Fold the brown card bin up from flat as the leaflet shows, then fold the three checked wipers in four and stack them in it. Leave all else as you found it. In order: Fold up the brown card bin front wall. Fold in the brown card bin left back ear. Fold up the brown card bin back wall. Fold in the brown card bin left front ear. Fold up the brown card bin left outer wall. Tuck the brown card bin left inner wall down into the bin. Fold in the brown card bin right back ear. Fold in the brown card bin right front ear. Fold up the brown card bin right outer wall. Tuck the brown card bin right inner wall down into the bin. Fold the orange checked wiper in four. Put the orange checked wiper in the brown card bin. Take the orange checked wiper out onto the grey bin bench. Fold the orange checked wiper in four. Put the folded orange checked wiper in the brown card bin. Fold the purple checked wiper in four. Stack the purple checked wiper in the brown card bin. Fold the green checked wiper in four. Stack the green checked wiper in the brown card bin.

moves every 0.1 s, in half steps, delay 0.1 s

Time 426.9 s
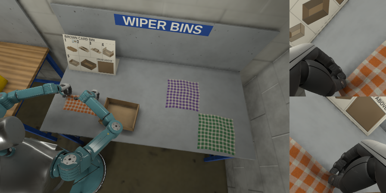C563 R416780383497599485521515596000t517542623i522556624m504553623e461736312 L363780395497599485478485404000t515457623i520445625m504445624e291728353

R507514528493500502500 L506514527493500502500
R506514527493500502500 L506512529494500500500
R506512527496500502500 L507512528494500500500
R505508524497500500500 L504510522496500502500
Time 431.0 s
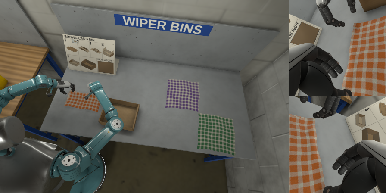C563 R414768391503600495436506576037t515521624i521573625m504573625e464729315 L367767391495600496413493451036t515479624i521427625m504427625e282723352

R490500496503470503500 L504500463503528497500
R491500498501476501500 L504500471503522497500
R494498500503486500500 L503500481500514497500
R497500500
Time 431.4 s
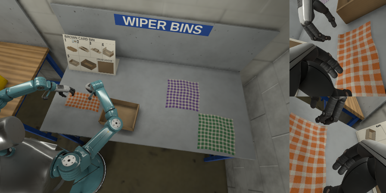C563 R412767390503600498421504562037t515521624i521573625m504573625e463729316 L368767384496600499405496468036t515479624i521427625m504427625e280724351

R500500500500498500500
L500500500500500500500
R500500500
R493500499500498500500 L504500496500504500500
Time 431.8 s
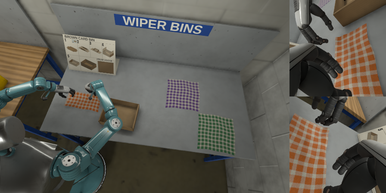C563 R412767390503600498420503560037t515521624i521573625m504573625e463729316 L368767383497600499405497470036t515479624i521427625m504427625e280724351

R483500501500492500500 L514500488500510500500e507494504
R472502504500482503500 L524502479500518500500
R461504505500474503500 L531504472501524499500
R456506506501472501500 L537508468500530497500
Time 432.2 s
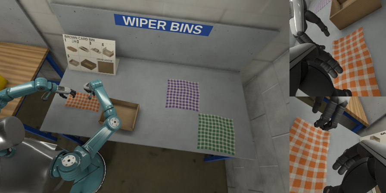C563 R407768391502600498415502553037t515521624i521573625m504573625e458728319 L371768380497600499402497479036t515479624i521427625m504427625e283724352

R456508506501470501500 L537510471500532497500
R459512506500470503500 L537512477500530497500
R462516506500470503500 L536514481500530497500
R464522508501472501500 L533522484500528497500
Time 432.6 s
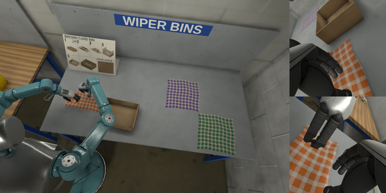C563 R398770392501600499405501532037t515521624i521573625m504573625e448728324 L380770374499600500400499502036t515479624i521427625m504427625e290726353

R465534506501480501500 L532534488500520497500
R472542504501486501500 L528542493501514499500
R483544504500492500500 L518544495500508500500
R493538502500496500500 L508540497500504500500
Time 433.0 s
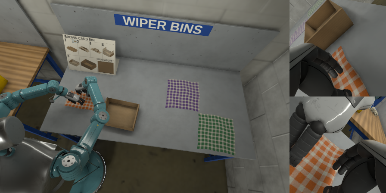C563 R391777393500600500402500518037t515521624i521573625m504573625e439729326 L386777372500600500401500517036t515479624i521427625m504427625e297730352

R497532500 L503532500
R500524500 L500522500
R500514500 L500514500
L499506501
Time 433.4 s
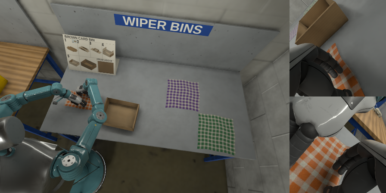C563 R391784394500600500401500517037t515521624i521573625m504573625e437730326 L387784372500600500402500518036t515479624i521427625m504427625e298733351

hold
R500500500
hold
L500500500
R500502500 L500502500
R500504500 L500504500
R500506500 L500506500
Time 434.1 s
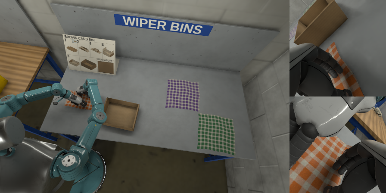C563 R391784394500600500401500517037t515521624i521573625m504573625e437730326 L386784372500600500402500517036t515479624i521427625m504427625e298733351

R500508500 L500508500
R500508500 L500508500
R500508500 L500508500
L500510500
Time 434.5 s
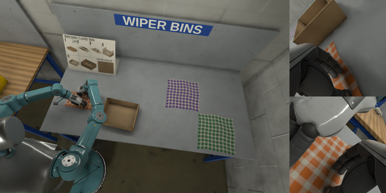C563 R390785394500600500401500517037t515520624i521573625m504573625e436731326 L387785372500600500402500517036t515479624i521428625m504427625e298733351

R501508501
Lt501500500i500498501
hold
Ri500501501m500501501 Lm500499500
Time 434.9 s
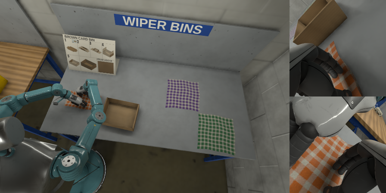C563 R390785394500600500401500517037t515520624i521573626m504573625e436730326 L387785372501600500402501517037t515480624i521428625m504427625e298734351

Rt500501501
hold
Ri500501500 Li500497500
Rm500501500
Rt500503500i500498500m500499500 Lt501497500i500501500
R500510500499500499500i500498500m500498500 L497508500500500500500t501491499i500506500m500502500
Rm500499500 Lt501484497i500510498m500505499
R501508499t500511498i500494499m500497499 Lt502479495i500514497m500507498
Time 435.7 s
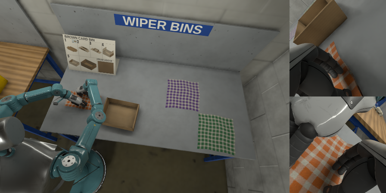C563 R390785394501600500401501517035t515521625i521571626m504572625e436730326 L387785372501600500402501517028t515473624i521432625m504429625e298734351

Rt501518495i499489497m500494498 L500508500t502483495i500512497m500507498
Rt501519495i499489497m500494498 Lt501492498i500507499
Rt501511497i500493498m500496499 L500506500t500501501i500501501m500502501
Rt500500501i500499500 L497508500t499505502i500499501
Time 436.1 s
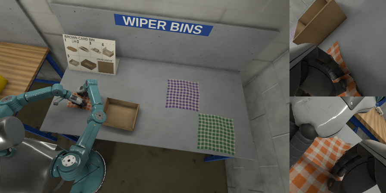C563 R390786394500600499401500517010t516539621i520561623m504566623e436731326 L387786372501600500402501517007t516460621i521441623m504436623e298734351

R501506501t499495502i500502501m500500501 Lt499506502i500498501
Rt499494502i500503501 Lt499505502m500500501
R501508501t499494502i500503502 Lt500505502i500497502
Lm500499501
Rm500501501 Lt500504502i500496502
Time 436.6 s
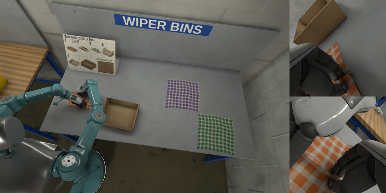C563 R390786394500600500401500517013t516535622i521562624m504565624e436730326 L387786372501600500402501517011t515465623i521441624m504436624e298734351

Rt500494501i500504501m500501501 Lt500505501i500495501m500498501
Rt500493501i501505501 Lt500507501i500493501
R503508500 Li500492501m500498501
Rt499493502i501505501m500502501 Lt500507501i500492501m500497500
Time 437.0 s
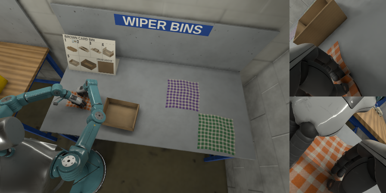C563 R390786394500600500401500517017t516532623i521563624m504565624e436730326 L387785372501600500402501517016t515468623i521439624m504435625e298734351

Rt499493502i500505501 Lt500507502i501493502m500497501
Rt500498501i500502501 L499508501t500500501i500498501m500500501
Rt500504499i500497500m500499500 Lt501494499i500503500m500503500
Rt501510497i500493498m500497499 Lt501488497i500507498m500505498
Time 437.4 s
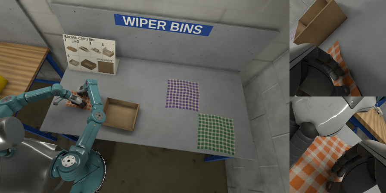C563 R390785394500600500401500517020t515531624i521565625m504566625e436730326 L387785372501600500402501517022t515471624i521435625m504433626e298734351

Rt501511497i500492498m500496499 Lt501488497i500507498m500505498
Rt501514496i499491497m500495499 Lt501487496i500508498m500505499
R500506500t501512496i499492498m500496499 L499508499t501491497
Ri499494498m500496499 Lt501490496i499507498m500504499
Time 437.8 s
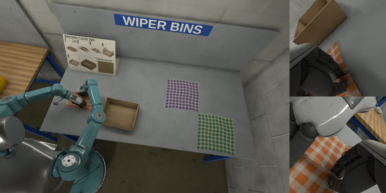C563 R390786394500600500401500517002t516542621i521557623m504562623e436731326 L387786372501600500402501517004t516460622i521441623m504439624e298734351

R500506500t501508497i500494498 Lt501489496i499508498m500504499
Rt501509497m500497500
R503508500i500493498m500497500 L497510500t501490497
Lt501491497i500507498
Rt501507498i500494499 Lt501494498i500505499m500501500
Rt501509497i500492498m500496500 Lt501489496i500508497m500503499
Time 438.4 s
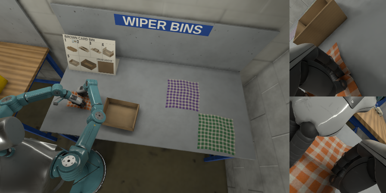C563 R390786394500600500401500517000t516542621i521556624m504559623e436731326 L387786372501600500402501517003t516460622i520442624m504442624e298734351

Rt501510496m500496499 L497510500499500501500t501488496i500509497m500504499
Rt501511496i499491497m500496499 Lt501487495i500510497
Rt501512496m500496499 Lt501486495
Lm500504499
Ri500490497m500496499 Li499510496
Rt501513495m500495498 Lt501485494i499511496m500505498
R500508500 L497510500
hold
Ri499489496
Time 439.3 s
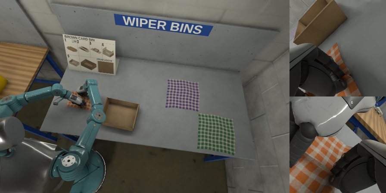C563 R390786394500600500401500517000t516542622i521555624m504557624e436730326 L387785372501600500402501517002t516460623i520443624m504443624e298734351

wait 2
R503502500t501514494 L497502500
R503494500 L497494500
R500482500 L499482501
R500470500m501495498 L500470500
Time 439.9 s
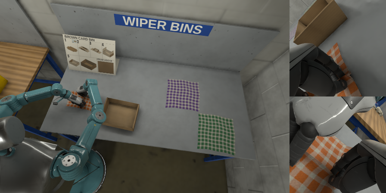C563 R390784394500600499401501517000t516542622i521555625m504557624e437730326 L386784372501600500402501517002t516460623i520443624m504443624e297733351

R500464500t501515494 L501466499
R500466500 L500466500
R499466499 L500466500
R500466500 L500466500
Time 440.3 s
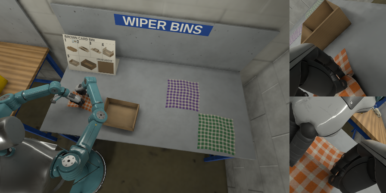C563 R390776394500600499401501517000t516542622i521556625m505556624e439728327 L386776372501600500402501517002t516460623i520443624m504443624e297730352

R501466499 L501466499
R498468496500502500500 L500468497
R498468496 L498466496
R498466493 L497466494500502500500
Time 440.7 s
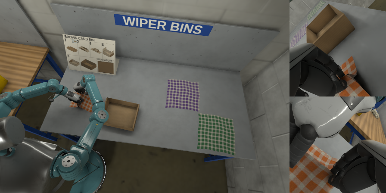C563 R390769393501600500402501518000t516542622i521556625m505556624e441726327 L387769371501600500402501517002t516460623i520443624m504443624e296727354

R500466492 L497468492500502503500
R500468492 L498468490
R498468490500502500500 L498466490
R497468489 L495468490
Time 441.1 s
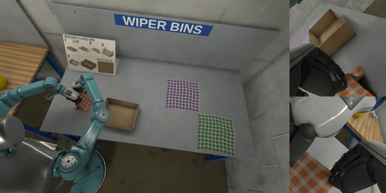C563 R390761391501600500402501519000t516542622i521556625m505556624e444724327 L386762369500600500402500518002t516460623i520443624m504443624e296724355

R498468490 L495470490500502500500
R498470490 L497470489
R498470487 L498470487
R498472485500502500500 L496470486e495480506
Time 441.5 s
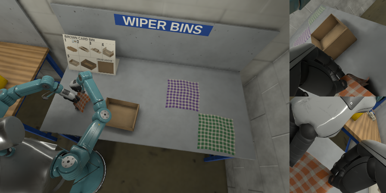C563 R389755389501600500402501519000t516542622i521556625m505556624e446722327 L385755367500600500402500519002t516460623i520443624m504443624e295721356

R498472485e518490498 L496470486500502500500
R498472485 L496472483
R495472482499502501500 L496472480
R496472480 L495474479499502501500
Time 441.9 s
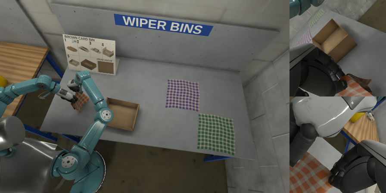C563 R389748385500600500402501521000t516542622i521556625m505556624e450721326 L384748363500600500402500520002t516460623i520443624m504443624e293717356

R496474478 L495474479
R496474478 L496474480500502500500
R498480482500502500500 L498480482
R498486487 L496486486
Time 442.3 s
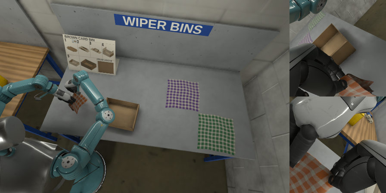C563 R388743380500600500402500522000t516542622i521556625m505556624e452720325 L383743359499600500402499521002t516460623i520443624m504443624e293715357

R498494493 L498492493
hold
hold
R500500500
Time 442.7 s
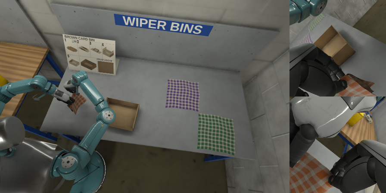C563 R388742380500600500402500522000t516542622i521556625m505556624e453720325 L383742358499600500402499521002t516460623i520443624m504443624e293715357

hold
hold
hold
hold
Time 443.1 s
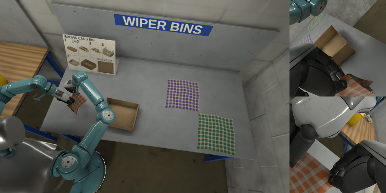C563 R388742380500600500402500522000t516542622i521556625m505556624e453720325 L383742358499600500402499521002t516460623i520443624m504443624e293715357

hold
hold
hold
hold
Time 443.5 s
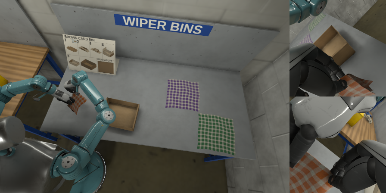C563 R388742380500600500402500522000t516542622i521556625m505556624e452720325 L383742358499600500402499521002t516460623i520443624m504443624e293715357

hold
hold
hold
hold
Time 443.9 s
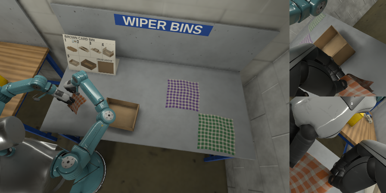C563 R388742380500600500402500522000t516542622i521556625m505556624e452720325 L383742358499600500402499521002t516460623i520443624m504443624e293715357

hold
hold
hold
hold
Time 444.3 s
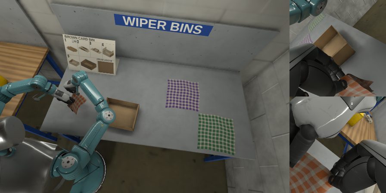C563 R388742380500600500402500522000t516542622i521556625m505556624e452720325 L383742358499600500402499521002t516460623i520443624m504443624e293715357

hold
hold
hold
hold
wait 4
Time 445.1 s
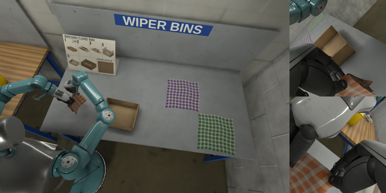C563 R388742380500600500402500522000t516542622i521556625m505556624e452720325 L383742358499600500402499521002t516460623i520443624m504443624e293715357

hold
B500496500
B500486500
B500472500
B500459500
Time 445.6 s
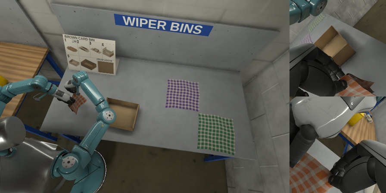C563 R391742379501600500402501522000t516542622i521556625m505556624e458720324 L386742357500600500402500521002t516460623i520443624m504443624e299715356

B500449500
B500443500
B500443501
B500446501
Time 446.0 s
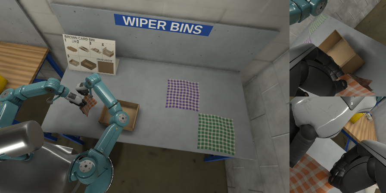C563 R414742374500600500402500522000t516542622i521556625m505556624e482720319 L410742352499600500402499521002t516460623i520443624m504443624e322715351

B500453500
B500464500
B500478500
B500491500
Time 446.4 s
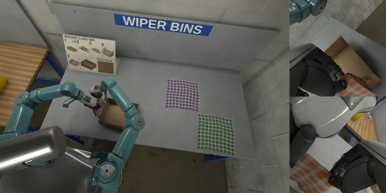C563 R434742370500600500402500522000t516542622i521556625m505556624e499720316 L429742348499600500402499521002t516460623i520443624m504443624e339715347

hold
hold
hold
hold
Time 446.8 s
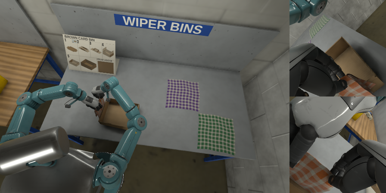C563 R434742370500600500402500522000t516542622i521556625m505556624e499720316 L429742348499600500402499521002t516460623i520443624m504443624e339715347

hold
hold
hold
hold
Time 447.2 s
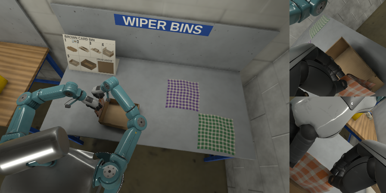C563 R434742370500600500402500522000t516542622i521556625m505556624e499720316 L429742348499600500402499521002t516460623i520443624m504443624e339715347

hold
hold
hold
R507504498 L507504498
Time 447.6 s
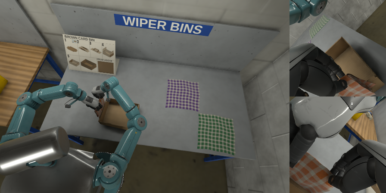C563 R434742370500600500402500522000t516542622i521556625m505556624e499720316 L429742348499600500402499521002t516460623i520443624m504443624e339715347

R511508497 L511508497
R518512495500500503500 L519512493500500503500
R525514493502500504500 L524514492
R528516493502500504500 L528516493500500503500
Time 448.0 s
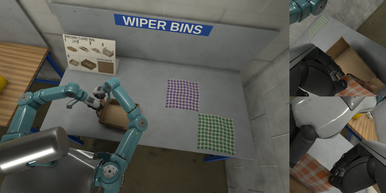C563 R437744369499600500402499522000t516542622i521556625m505556624e502722313 L432744347498600500402498521002t516460623i520443624m504443624e343715347

R528516493500500503500 L528516493500500503500
R527516494500500503500 L527516494501500501500
R527516494500500503500 L527516494501500501500
R527516494 L528516493
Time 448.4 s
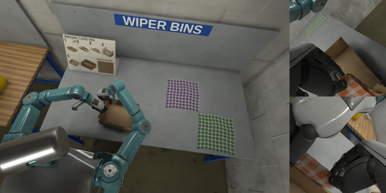C563 R443748367497600501402496522000t516542622i521556625m505556624e507725310 L438748346497600500402497521002t516460623i520443624m504443624e349716348

R529516494500500503500 L528514493501500501500
R528516493 L528514493500500503500
R528514493 L527516494500500503500
R527516494501500501500 L527516494501500501500
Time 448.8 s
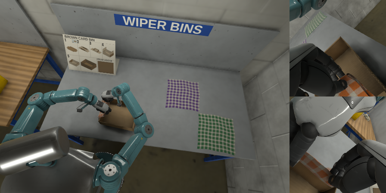C563 R449751366495600501403495522000t516542622i521556625m505556624e511727306 L444751344495600501402495521002t516460623i520443624m504443624e355717347

R525516496 L525516493501500501500
R525518496500500503500 L524518495
R524518495 L524520495500500503500
R524520495500500503500 L524520495
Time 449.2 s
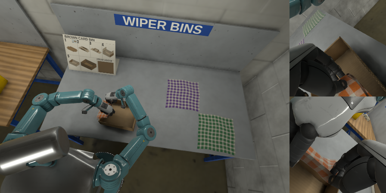C563 R454755365493600501403493522000t516542622i521556625m505556624e514730302 L449755343493600501402493521002t516460623i520443624m504443624e360719347

R522522496 L522520496501500501500
R521524495500500503500 L521522495501500501500
R521524495 L520524496500500503500
R520524496501500501500 L521526495
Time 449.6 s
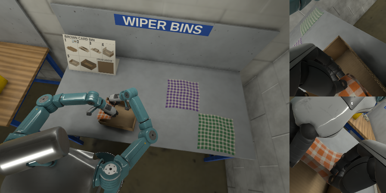C563 R459760364491600502403491521000t516542622i521556625m505556624e516732298 L454760342492600502403491521001t516460623i520443624m504443624e366720345

R520524496 L520526496501500501500
R520526496500500503500 L518524495503500503500
R520524496 L518524495
R518526495500500503500 L520524496500500503500
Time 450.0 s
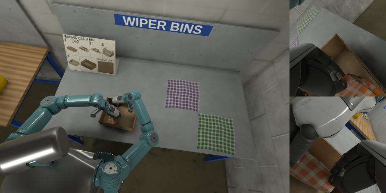C563 R463765363490599502403490521000t516542622i521556625m505556624e518735295 L458765341490599503403489521001t516460623i520443624m504443624e370722344

R520526496 L520524496
R520526496500500503500 L518526495500500503500e522500493
R520524496 L518526495e520492496
R518524495501500501500 L520524496501500501500e521486498
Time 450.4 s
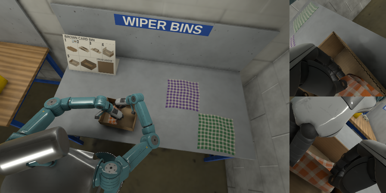C563 R467770362488599502403488521000t516542622i521556625m505556624e519737292 L463771340488599502403487521001t516460623i520443624m504443624e375722342

R518524495501500501500 L520524496
R520524496500500503500 L520522496501500501500
R520524496 L520524496
R522524496 L521522495
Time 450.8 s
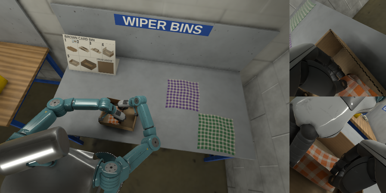C563 R471776361486599503403486521000t516542622i521556625m505556624e520738290 L467776339486599503403486521001t516460623i520443624m504444624e380723340

R522524496 L521522495
R521522495 L521522495
R521520495 L521522495
R517516496 L517518496
